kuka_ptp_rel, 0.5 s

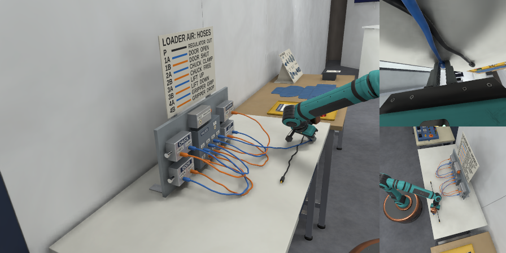R joints 8 1 119 -47 73 116, 570 -233 16, -17 -68 -71, 97 -24 0, 13. Camera 63 1135 650, 66 -66 -36, -73 -68 -8

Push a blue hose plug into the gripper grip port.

PTP_REL {A1 -2.31, A2 -3.82, A3 -0.95, A4 -1.34, A5 -3.06, A6 -9.44}
GRIP(0.0)
